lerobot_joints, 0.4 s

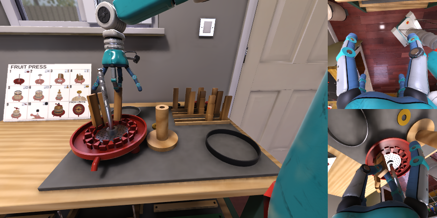R joints 96 50 -102 67 120 -75 -109, 561 -267 183, -9 10 -99, -73 67 13, 5, tips 0 -9 122, 76 0 122, 0 10 122, -84 0 118. L joints 91 71 -51 103 -69 113 -32, 411 289 403, 0 0 -100, 0 -100 0, 126, tips 0 73 123, 73 0 123, 0 -73 123, -73 0 123. Torso joints 431. Base. Head -46 24. Camera 141 -66 297, 63 -66 -41, -72 -70 0
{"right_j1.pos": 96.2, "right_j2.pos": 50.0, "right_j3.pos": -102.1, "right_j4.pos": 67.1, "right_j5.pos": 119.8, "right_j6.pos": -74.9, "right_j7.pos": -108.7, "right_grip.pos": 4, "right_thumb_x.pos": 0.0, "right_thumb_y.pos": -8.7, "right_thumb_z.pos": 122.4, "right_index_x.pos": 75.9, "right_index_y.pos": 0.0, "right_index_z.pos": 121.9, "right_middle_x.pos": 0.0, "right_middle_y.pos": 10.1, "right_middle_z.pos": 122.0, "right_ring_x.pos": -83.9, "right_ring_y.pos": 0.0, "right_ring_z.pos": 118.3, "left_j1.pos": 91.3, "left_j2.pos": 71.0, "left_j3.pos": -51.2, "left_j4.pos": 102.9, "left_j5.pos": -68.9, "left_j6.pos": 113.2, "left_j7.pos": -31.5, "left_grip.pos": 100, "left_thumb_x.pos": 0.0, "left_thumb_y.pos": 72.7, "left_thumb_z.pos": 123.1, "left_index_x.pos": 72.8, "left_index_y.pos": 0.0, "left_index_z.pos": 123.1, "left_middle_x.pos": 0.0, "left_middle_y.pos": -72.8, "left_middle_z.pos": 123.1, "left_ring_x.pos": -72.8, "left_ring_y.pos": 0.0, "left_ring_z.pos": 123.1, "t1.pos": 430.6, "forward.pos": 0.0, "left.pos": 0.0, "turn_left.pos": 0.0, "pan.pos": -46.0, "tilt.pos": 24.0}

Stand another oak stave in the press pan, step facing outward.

{"right_j1.pos": 100.4, "right_j2.pos": 44.6, "right_j3.pos": -107.7, "right_j4.pos": 69.8, "right_j5.pos": 115.4, "right_j6.pos": -74.0, "right_j7.pos": -99.7, "right_grip.pos": 0, "right_thumb_x.pos": 0.0, "right_thumb_y.pos": 11.3, "right_thumb_z.pos": 108.3, "right_index_x.pos": 75.8, "right_index_y.pos": 0.0, "right_index_z.pos": 122.0, "right_middle_x.pos": 0.0, "right_middle_y.pos": -17.9, "right_middle_z.pos": 100.1, "right_ring_x.pos": -85.1, "right_ring_y.pos": 0.0, "right_ring_z.pos": 117.8, "left_j1.pos": 91.3, "left_j2.pos": 71.0, "left_j3.pos": -51.2, "left_j4.pos": 103.0, "left_j5.pos": -68.9, "left_j6.pos": 113.1, "left_j7.pos": -31.5, "left_grip.pos": 100, "left_thumb_x.pos": 0.0, "left_thumb_y.pos": 72.7, "left_thumb_z.pos": 123.1, "left_index_x.pos": 72.8, "left_index_y.pos": 0.0, "left_index_z.pos": 123.1, "left_middle_x.pos": 0.0, "left_middle_y.pos": -72.8, "left_middle_z.pos": 123.1, "left_ring_x.pos": -72.8, "left_ring_y.pos": 0.0, "left_ring_z.pos": 123.1, "t1.pos": 431.6, "forward.pos": -0.2, "left.pos": 0.0, "turn_left.pos": 0.0, "pan.pos": -45.9, "tilt.pos": 24.0}
